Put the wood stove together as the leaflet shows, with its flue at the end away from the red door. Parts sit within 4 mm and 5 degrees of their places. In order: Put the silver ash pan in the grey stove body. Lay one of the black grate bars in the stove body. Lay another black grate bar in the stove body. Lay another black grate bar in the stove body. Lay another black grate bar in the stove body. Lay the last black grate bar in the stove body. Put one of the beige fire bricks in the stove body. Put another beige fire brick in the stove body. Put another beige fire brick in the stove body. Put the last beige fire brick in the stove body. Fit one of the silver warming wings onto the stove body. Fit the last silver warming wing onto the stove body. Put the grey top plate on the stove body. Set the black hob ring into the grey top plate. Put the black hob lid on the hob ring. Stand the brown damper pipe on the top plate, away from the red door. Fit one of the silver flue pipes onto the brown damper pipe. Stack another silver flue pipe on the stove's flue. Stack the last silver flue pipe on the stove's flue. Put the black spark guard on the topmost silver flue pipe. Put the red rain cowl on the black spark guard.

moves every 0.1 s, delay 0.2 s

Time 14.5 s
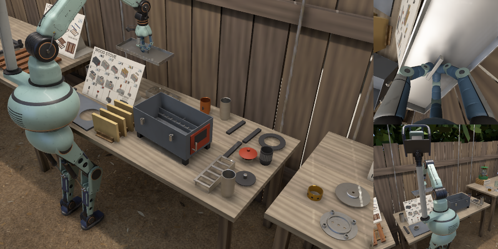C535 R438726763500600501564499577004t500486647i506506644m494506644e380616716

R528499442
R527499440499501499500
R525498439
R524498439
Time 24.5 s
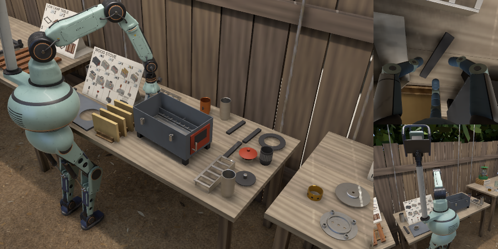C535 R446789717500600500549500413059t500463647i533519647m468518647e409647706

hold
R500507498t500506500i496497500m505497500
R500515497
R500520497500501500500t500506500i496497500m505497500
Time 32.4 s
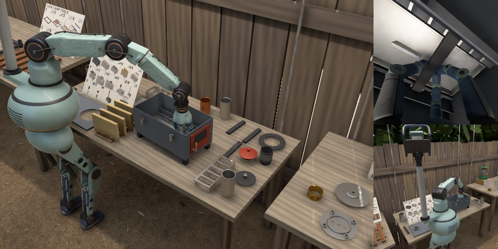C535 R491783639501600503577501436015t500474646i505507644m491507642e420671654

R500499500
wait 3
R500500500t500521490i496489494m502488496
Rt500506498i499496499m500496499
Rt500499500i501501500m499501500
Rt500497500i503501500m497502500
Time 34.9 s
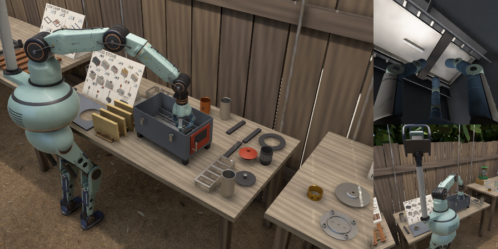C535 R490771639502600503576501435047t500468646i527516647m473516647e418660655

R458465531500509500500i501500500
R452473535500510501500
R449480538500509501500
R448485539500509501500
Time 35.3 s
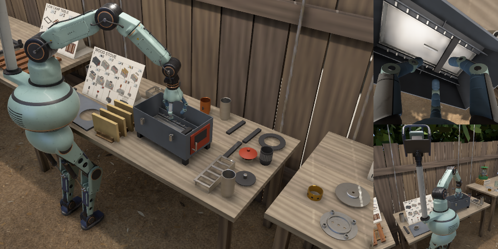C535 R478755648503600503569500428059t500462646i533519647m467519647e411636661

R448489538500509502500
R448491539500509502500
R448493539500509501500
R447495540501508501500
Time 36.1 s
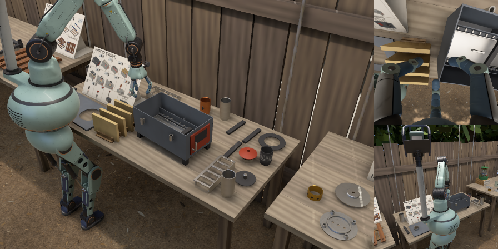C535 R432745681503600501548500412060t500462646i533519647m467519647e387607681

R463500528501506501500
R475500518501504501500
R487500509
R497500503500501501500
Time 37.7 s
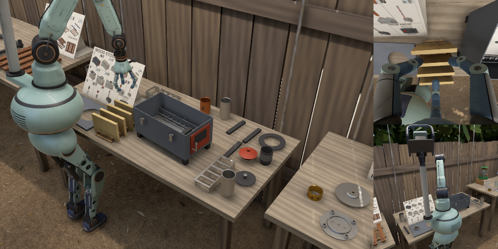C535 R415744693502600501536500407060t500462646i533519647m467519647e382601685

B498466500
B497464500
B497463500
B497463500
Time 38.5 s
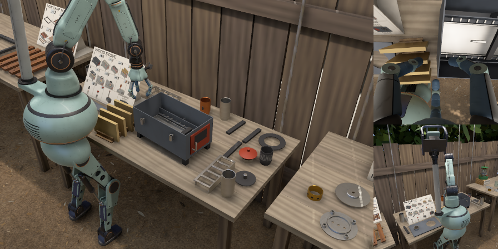C535 R438744673502600501536500407060t500462646i533519647m467519647e404601666

B498465500
B498468500
B498470500
B498473500
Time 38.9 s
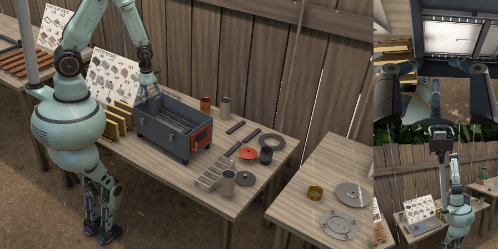C535 R450744662501600501536500407060t500462646i533519647m467519647e416601655

B498477500
B498480500
B499484500
B499487500
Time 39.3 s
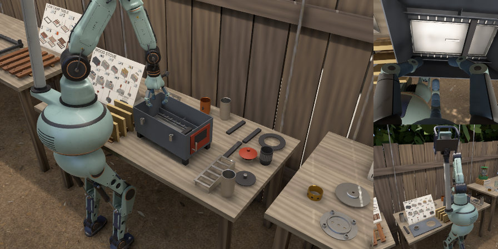C535 R459744654501600501536500407060t500462646i533519647m467519647e425601647

B499492500
B500496500
hold
hold
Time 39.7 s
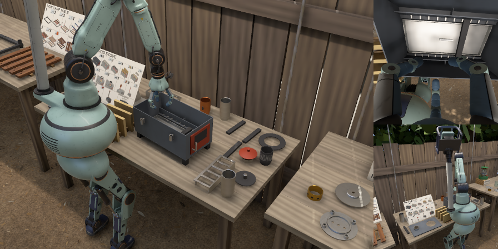C535 R463744650501600501536500407060t500462646i533519647m467519647e429601643

hold
hold
R489500508500499500500
R477500518500498500500
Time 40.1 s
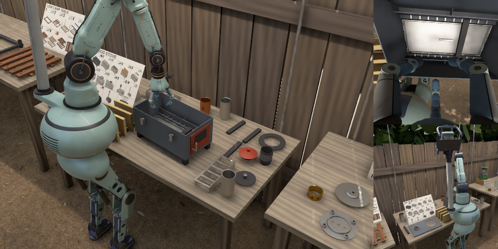C535 R463744651501600501536500407060t500462646i533519647m467519647e430601643

R463500529500496500500
R454500536500496500500
R448500540500496501500
R446500542501495501500
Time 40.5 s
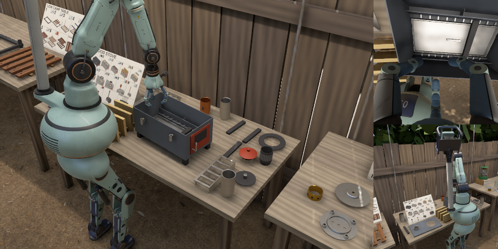C535 R454744658502600501539500408060t500462646i533519647m467519647e425599647

R446500542501495501500
R447499541500495501500
R448499541500495501500
R446500541501495501500
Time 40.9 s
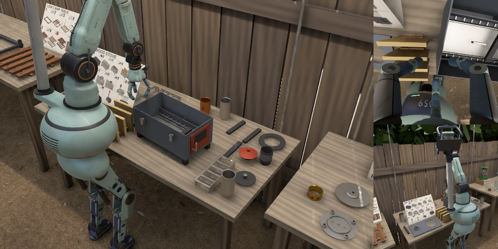C535 R432744675502600501545500411060t500462646i533519647m467519647e413598657

R445501542501495501500
R447501541500496501500
R446500541500496501500
R446500541501495501500
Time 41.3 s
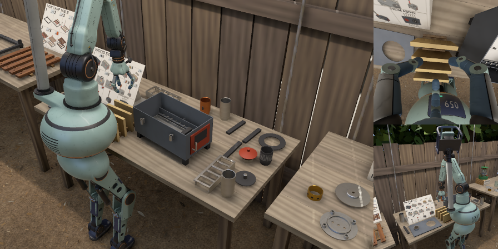C535 R409744692502600500552499414060t500462646i533519647m467519647e401598666

R446501542501495501500
R447502541500495502500
R447502541500495502500
R447503541501495501500
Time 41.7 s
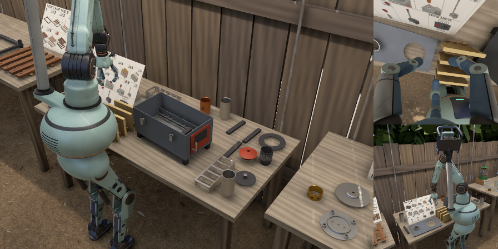C535 R386744710502600500558499418060t500462646i533519647m467519647e387601675

R447505541501495501500
R448507541500495501500
R448509541500495501500
R448512541500495501500
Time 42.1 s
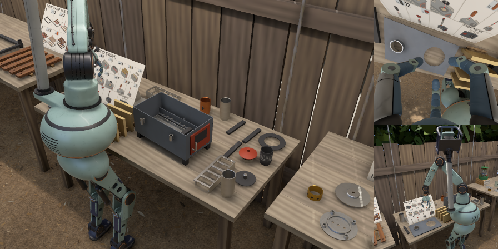C535 R363746728501600501564500423060t500462646i533519647m467519647e375608684

R449515540501495501500
R450519539501495501500
R451524538500495501500
R454529536500495501500
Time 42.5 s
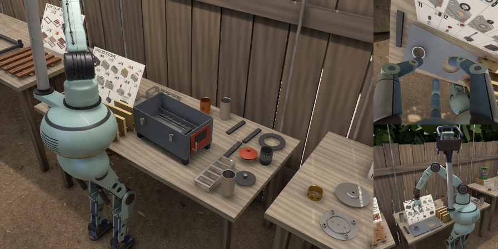C535 R340751745501600500570499428060t500462646i533519647m467519647e362621693

R457537534501495501500
R463543530501495500500
R471551524501495500500
R479555518501496501500
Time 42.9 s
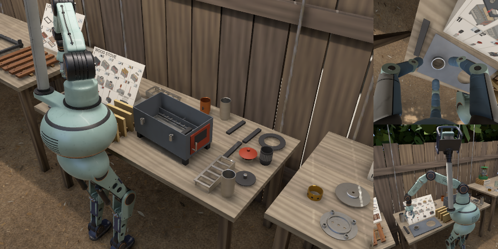C535 R320764760500600499575499434060t500462646i533519647m467519647e349643702

R489546510501497501500
R497532504
R500516501
hold
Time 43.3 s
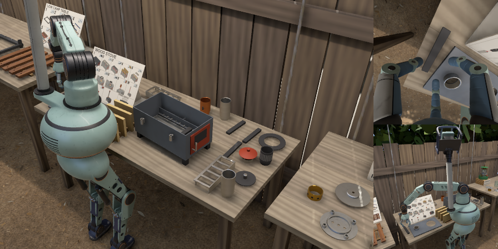C535 R310785768501600499579499438060t500462646i533519647m467519647e342670707

hold
hold
R502509501500498500500t500505500i496498500m504498500
R504517502500496500500
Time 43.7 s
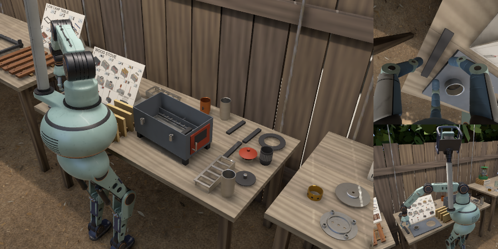C535 R310789768500600500579500439060t500462646i533519647m467519647e342673707

R503521501t500505500i496498500m504498500
R501521501501499500500t500505500i496498500m504497500
R501520501t500504500i496498500m504497500
R501516500t500504500i496498500m504498500
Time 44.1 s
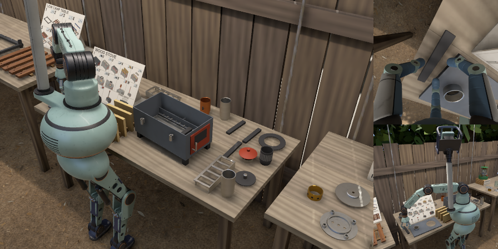C535 R311795768500600500581500441051t500467646i529517646m471517646e342679707

R500510500t500504500i496498500m504498500
Rt500504500i496497500m504498500
Rt500504500i496497500
Rt500499500i496497500m504497500
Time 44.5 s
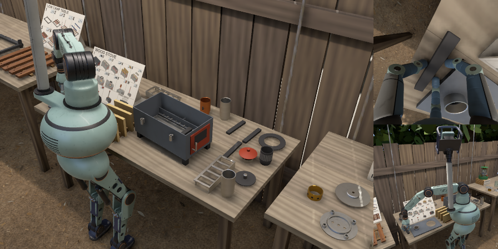C535 R311801769500600500581500442041t500473646i525515646m475515646e342685707

Rt500499500i496498500
Ri496498500m504497500
Ri496497500
Ri496497500m504498500
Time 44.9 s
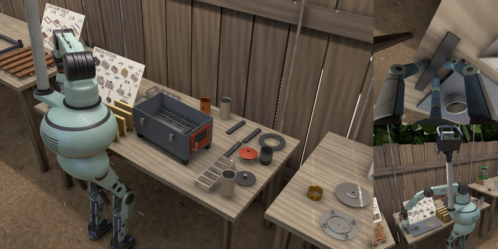C535 R311801769500600500581500442035t500473647i521512647m478513646e342685707

Ri495497500m501499500
Ri499499500
Rt500510497i490494495m510494496
Rt500519492i480488487m521488488
Rt500524488i474484481m526484482
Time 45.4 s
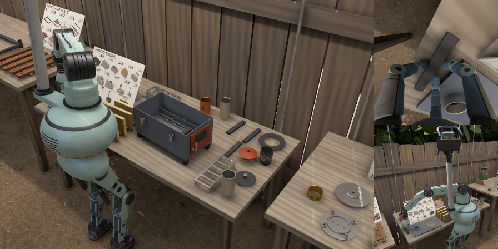C535 R311801769500600501581500442031t500473647i518511647m480511646e342685707

Rt500524488i481484486m518485486
Rt500524489i485485488m514486489
Ri486485489
R501499498499500500500
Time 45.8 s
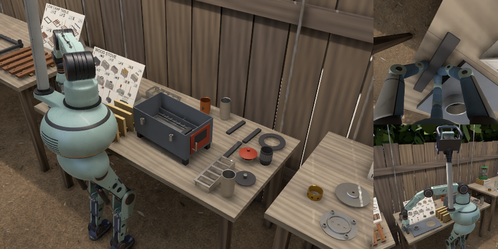C535 R310801769500600501581501442015t500475646i505509641m493509641e342685707

R501490498
R500476500
R499458501
R500444500
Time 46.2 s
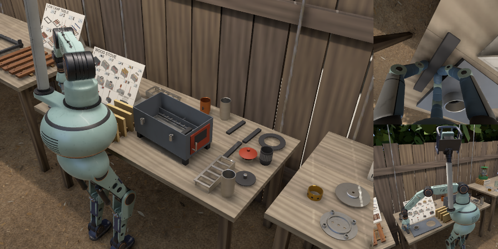C535 R311799769500600500581500442015t500475646i505509642m493509642e343683707

R502436499i487484487m514485488
R504434497
R511435492
R520441485500501499500
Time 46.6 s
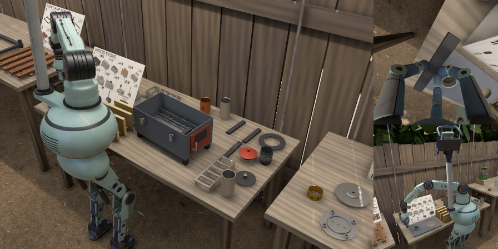C535 R311775769500600501581501442015t500475646i505509642m493509642e344663706

R532451476t500524488i487483488m513485489
R541463469
R548477465499501500500
R552489463
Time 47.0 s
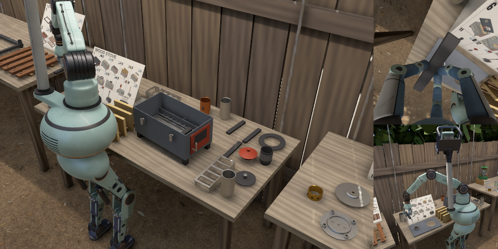C535 R322752761500600501581501441015t500475646i505509642m493509642e351637700

R553496461
R553498460499501499500
R553499461i488482488m513484488
R554499461
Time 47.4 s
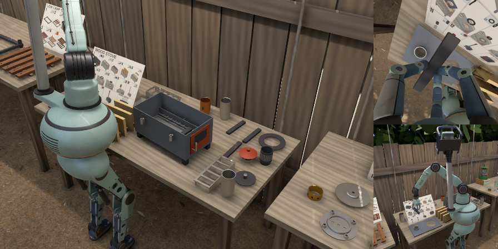C535 R344748745500600501580501440015t500475646i505509642m493509642e363619692

R553499461
R552499462499501499500
R552499462
R553499461
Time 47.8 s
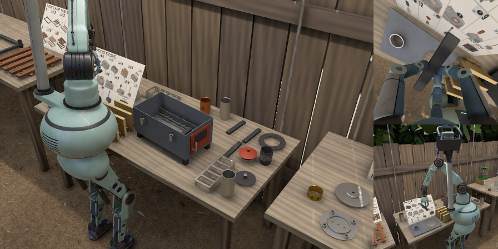C535 R367747728500600501579500439015t500475646i505509642m493509642e376610685

R552499461500501499500
R553499461
R553499461
R553499461499501499500i489482488m512484489
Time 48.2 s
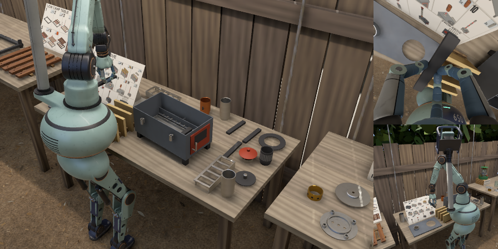C535 R390747711501600501579500438015t500475646i505509642m493509642e389604678

R553499462
R553499462
R553498462
R553498462500501498500
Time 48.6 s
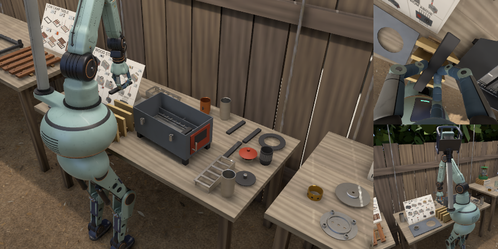C535 R413747694501600501578500437015t500475646i505509642m493509642e402601671

R554499462
R554499462
R554498462499501499500i490481488m511484489
R554499461
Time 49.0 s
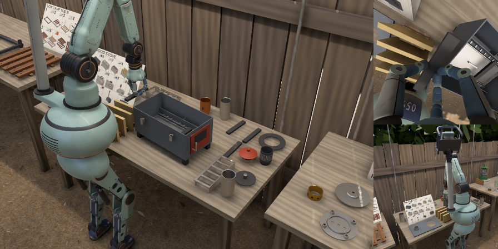C535 R436747677502600501577499437015t500475646i505509642m493509642e416600661

R555499460
R555499461
R555499461499501499500
R554500461
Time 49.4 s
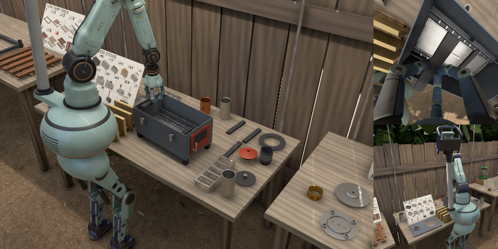C535 R459747660503600501577499436015t500475646i505509642m493508642e428602651

R554501461499501499500
R554505462
R552514464i491481489m510484490
R546525468500501499500
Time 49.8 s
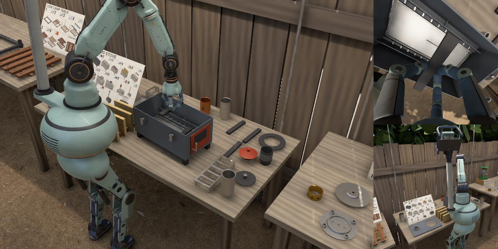C535 R483747643503600501576498435015t500474646i505508642m493508642e439606640

R536539475
R525548483
R513543492
R505530498
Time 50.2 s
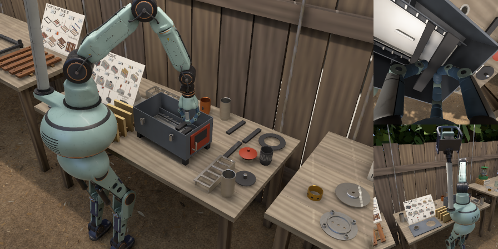C535 R500761630503600501575498434015t500474646i505508642m493508642e454619633

R500515501
hold
hold
hold
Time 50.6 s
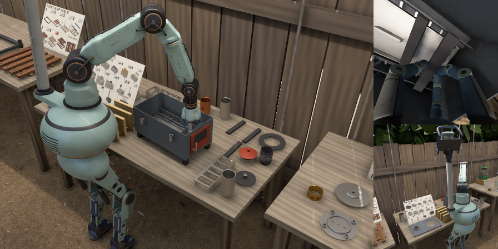C535 R502772629504600501575498434015t500474646i505508642m493508642e462630632

R500500500
R500502500500501499500i492481489m509484490
R500504499
R500505499
R500505500
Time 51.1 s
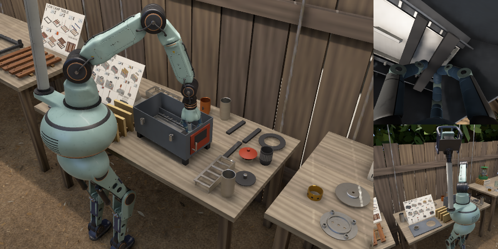C535 R502773629504600500575497434015t500474646i505508642m493508642e462631632

R500504500
R500504500t500526487i493481490
R500505500
R500505500
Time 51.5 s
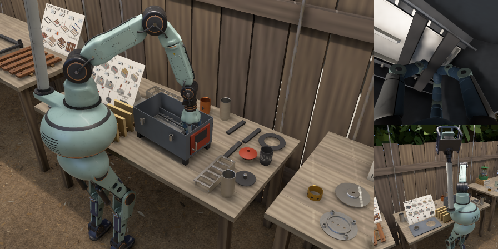C535 R502776629505600500575497433015t500474646i505508642m493508642e463633632

R501504500
R500504500
R500505500
R500505500i493480490m508484491
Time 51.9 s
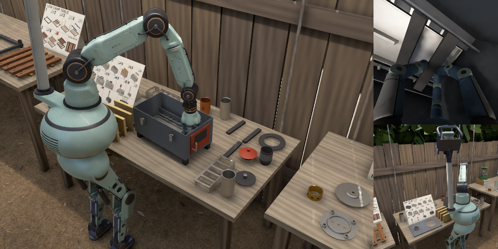C535 R502778629505600500575497433015t500474646i505508642m493508642e464635632

R500505500
R500505500
R500505500
R500504500
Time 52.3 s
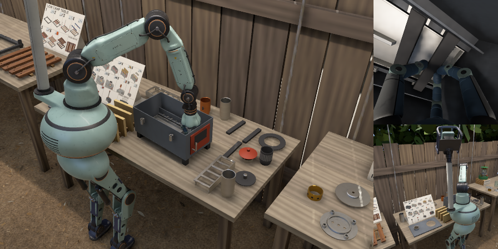C535 R502781629505600500575497434015t500474646i505508642m493508642e466637632

R500504500
R500503500
R500501500
hold
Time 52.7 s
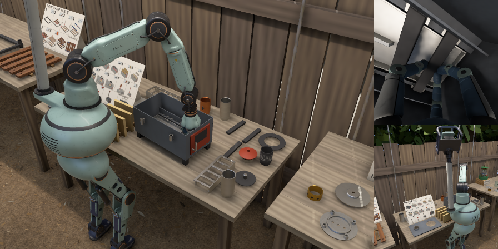C535 R502783629505600500575497433015t500474646i505508642m493508642e467639632

Ri494480490m507483491
hold
R500499500
hold
hold
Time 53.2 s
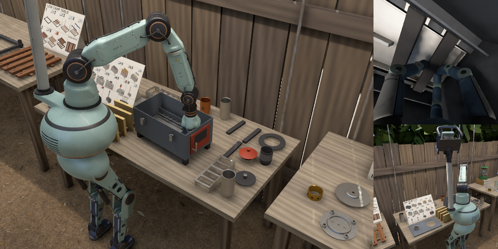C535 R502783629505600501575497433015t500474646i506508642m493508642e467639632

hold
R500499500
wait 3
R500500500t500519492i496485494m506489495
Rt500506498i499496499m501496499
Rt500499500i502501500m498501500
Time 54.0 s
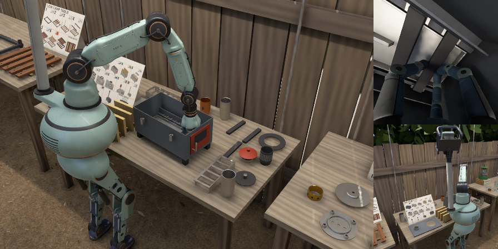C535 R502783629505600500575497433015t500474646i506508642m493508642e467639632

Rt500497500i503502500m496502500
Rt500495499i506503500m494503500
Rt500493500i516506503m486505503
Rt500496500i517505503m485505503
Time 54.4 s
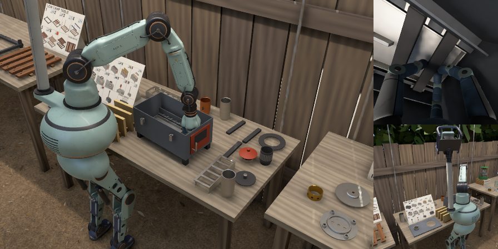C535 R502783629505600500575497433020t500472647i507510643m491510642e467639632

Rt500502500i512503503m489503503
R500498500t500504500i506501502
R500488500m497501501
R500477500
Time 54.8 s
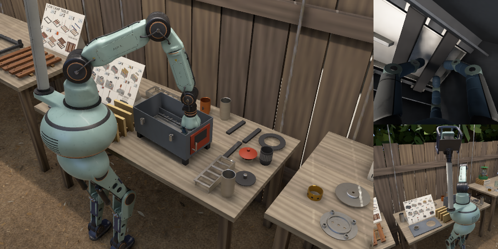C535 R502783629505600500575497433042t500467646i523515645m477514645e467639632

R499466500i501500500m499500501
R499461500
R500465500
R500476500
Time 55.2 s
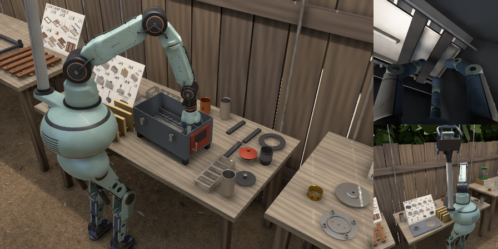C535 R502774629505600501575497433043t500470646i525515647m474515646e463631632

R500488500
hold
hold
R500499500t500498500i501501500m498501500
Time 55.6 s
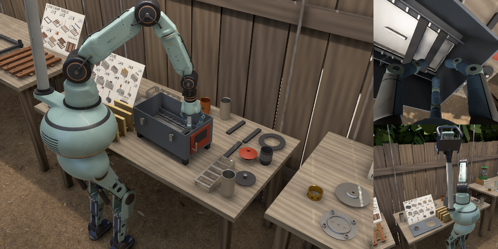C535 R502762629505600501575497433044t500470646i526515647m474515647e457623631

R500490501t500492500i507504500m493504500
R499479503
R496469513500499501500
R491465526i502501500
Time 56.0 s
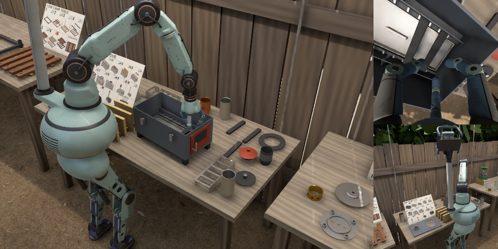C535 R502761629505600501575497433048t500467646i528516647m472516647e456622631

R487472541500499501500
R483482552500498501500
R483489554500498501500
R483494551
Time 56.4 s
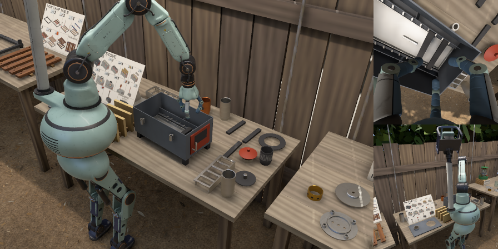C535 R498747640504600501575497434059t500462646i532519647m468519647e447612637

R487498538501499501500
R492499526501499501500
R497499513
R499500504
